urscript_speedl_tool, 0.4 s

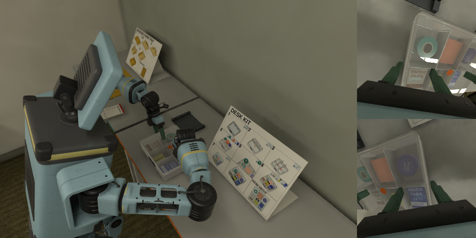R -45 946 815, -14 96 23, 51 27 -81, 70. L -157 946 995, 15 96 -22, 51 -27 -82, 70. Base. Camera 1012, -4 65 76, 100 6 0

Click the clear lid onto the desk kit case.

speedl(in_tool([-0.001, 0.001, 0.010, 0.01, -0.01, 0.00]), a=5) # right
rq_move(93) # right
speedl(in_tool([0.000, -0.002, 0.009, 0.00, 0.00, 0.00]), a=5) # left
rq_move(92) # left
set_base([0.000, 0.000, 0.000])
